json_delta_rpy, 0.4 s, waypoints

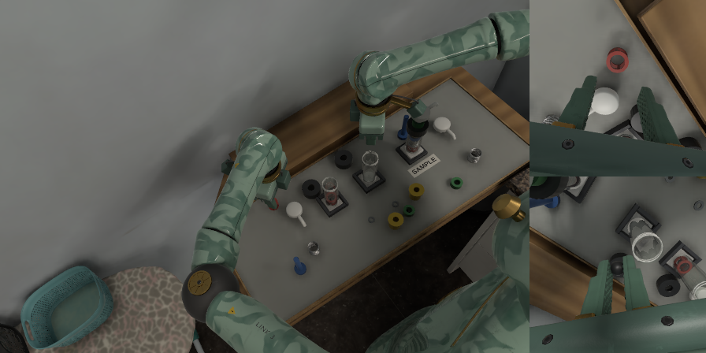R 500 -84 162, 0 0 -100, -76 65 0, 13. L 541 159 87, -1 1 -100, 63 -78 -1, 46. Base. Camera 113 248 978, 48 -9 -87, -50 -84 -19

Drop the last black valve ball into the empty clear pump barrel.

{"right": {"position": {"x": -28.4, "y": 24.1, "z": -5.2}, "rotation": {"roll": 0.0, "pitch": 0.2, "yaw": 0.1}, "grip": 0.09}, "left": {"position": {"x": 10.8, "y": 15.6, "z": -26.9}, "rotation": {"roll": 0.2, "pitch": 0.0, "yaw": -9.5}}, "base": {"forward": 0.1, "left": 0.0, "turn_left": 0.0}}
